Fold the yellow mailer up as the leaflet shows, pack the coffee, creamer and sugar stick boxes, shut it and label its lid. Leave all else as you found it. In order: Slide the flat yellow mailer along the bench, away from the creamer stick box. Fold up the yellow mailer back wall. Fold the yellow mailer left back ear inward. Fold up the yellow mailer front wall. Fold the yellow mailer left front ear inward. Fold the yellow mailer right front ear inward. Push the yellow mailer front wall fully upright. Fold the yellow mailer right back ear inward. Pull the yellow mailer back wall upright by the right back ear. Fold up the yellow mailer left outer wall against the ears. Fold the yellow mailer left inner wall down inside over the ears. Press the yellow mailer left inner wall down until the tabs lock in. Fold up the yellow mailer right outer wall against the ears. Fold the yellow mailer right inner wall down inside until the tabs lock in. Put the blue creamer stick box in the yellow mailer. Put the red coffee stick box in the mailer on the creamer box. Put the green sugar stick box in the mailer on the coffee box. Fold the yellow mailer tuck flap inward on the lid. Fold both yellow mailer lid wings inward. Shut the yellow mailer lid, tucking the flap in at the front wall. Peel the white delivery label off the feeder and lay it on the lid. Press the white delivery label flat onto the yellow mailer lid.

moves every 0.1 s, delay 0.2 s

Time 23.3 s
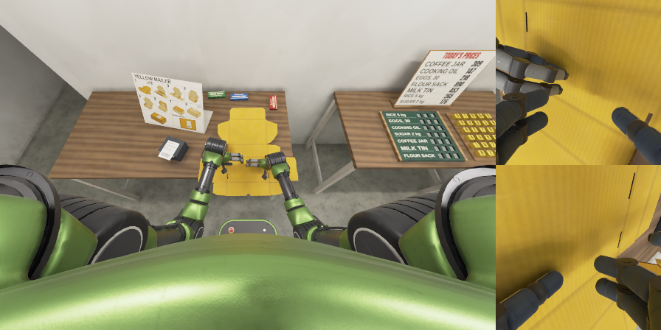C565 R504720351429566525430429488028t500477645i512523646m488523646e554654254 L482705346559579517420560495057t500539645i512465647m488465647e445654254 E500566

R504509499491496499500 L487506443491507474500
R503508499491496499500 L487508444491508474500
R503508499490496499500 L487511445491508474500
R504508499490496499500 L488519447492508473500
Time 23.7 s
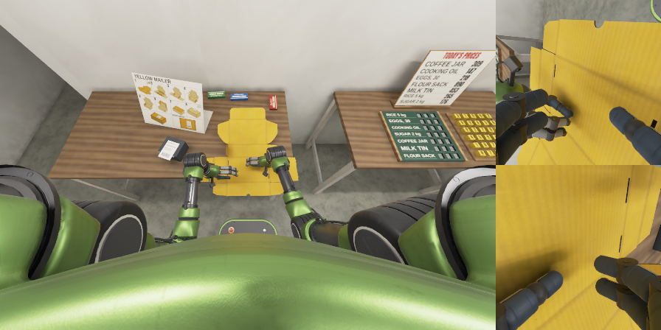C565 R504720351428568514431428493029t500477645i512523646m488523646e552654260 L477705326582557504443582493055t500537645i512464647m488465647e445654239 E500566

R504509499491497499500 L489529452493508473500
R504509498493498499500 L491541468495506475500
L493548488497502480500
L497539512496495486500
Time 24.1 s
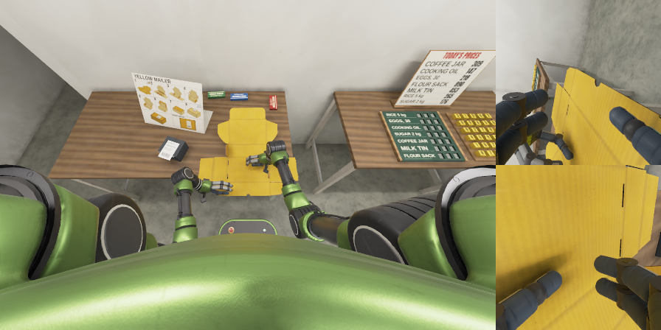C565 R504720352428569504431428497029t500476645i512523646m488523646e551653267 L473711307596528492471595489055t500537645i512464647m488465647e449653235 E500566

L501522527494488493500
L504495526491484499500
Rt500468502 L504473518489483504500
L504461513487485506500
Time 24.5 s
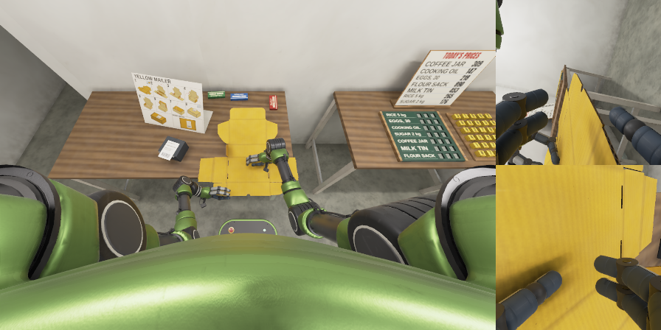C565 R504720352428570501430428499030t500476645i512523646m488523646e551652268 L471723307600507494492598484055t500537645i512464647m488465647e445654247 E500566

L503458517485487506500
L502462525483488505500
L501467533483489504500t500494500
R503509496 L501475540483489504500t500492500
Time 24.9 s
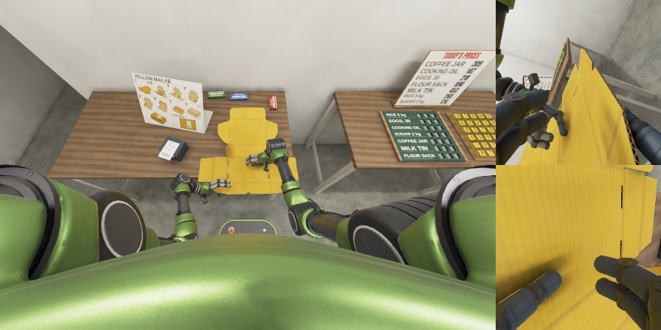C565 R504719352428570502430428499030t500476645i512523646m488523646e550652269 L472713314599513511491594468060t500542646i512464647m488465647e448654241 E500566

L501483544484489504500t500491500
L500493546484489504500t500490499
L500500542487490504500t500489499
L500500518496498506500t500489499
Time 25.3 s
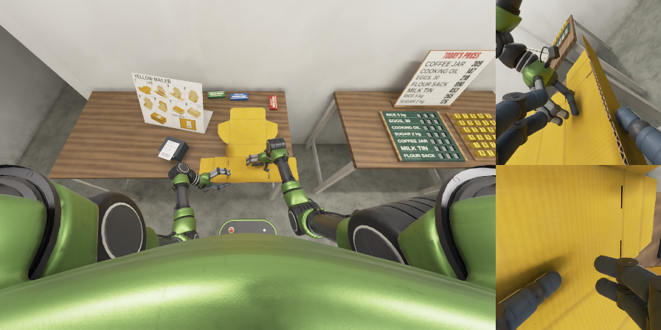C565 R504719352428570502430428499030t500475646i512523646m488523646e550652269 L472704326595522521492585448060t500542646i512464647m488465647e446654245 E500566

L499499491506506508500t500490499
Rt500470501 L495502472512512511500
L490509466513514513500
L484516469512515515500t500499500
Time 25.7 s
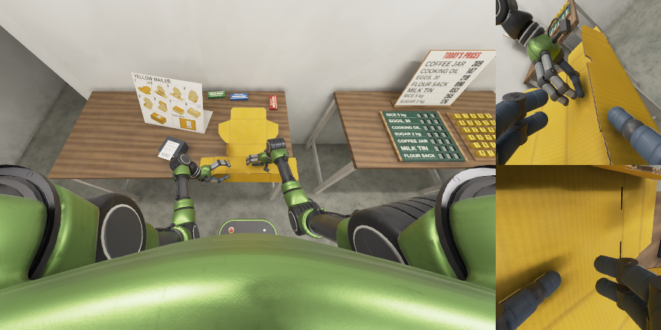C565 R504719352428570502430428499030t500475646i512523646m488523646e550652268 L471704333593530523489580441052t500534645i512464647m488465647e444654250 E500566

L479520475512514516500t500501500
Rt500470502 L476522484514513517500t500502500
L475520493516512518500t500501500i500502500m500501500
L483507505516510521500t500502501
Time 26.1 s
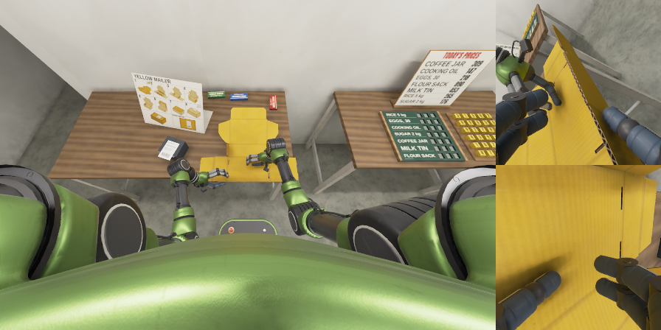C565 R504719352428570502430428498030t500475645i512523646m488523646e550652269 L466708322590542513467584457049t500531645i512464647m488465647e446654242 E500566

Rt500471502 L494492514515508524500t500500501i500503500m500503500
L509483518514506527500t500496500
L521481519514505528500t500490498i500506499m500507499
L531483516513505526500t500481494i500512497m500513497
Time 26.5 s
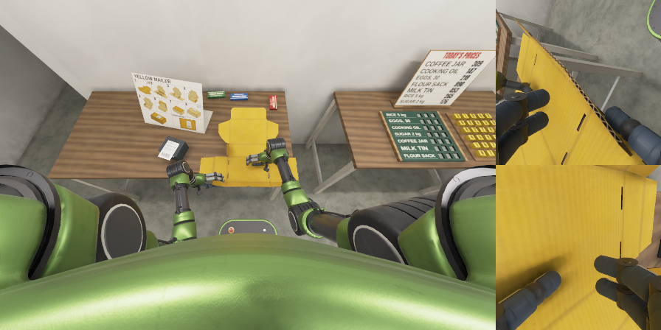C565 R504719352428570502430428498030t500475646i512523646m488523646e550652269 L460712322579560511443579477050t500534646i512466647m488465647e447654237 E500566

L537487512512505524500t500481494i500513497m500514497
L540494507509505519500t500484494i500511497m500511497
L540500502505505516500t500507504i500496502m500496502
L539508496502505513500t500514506i500495503m500494503
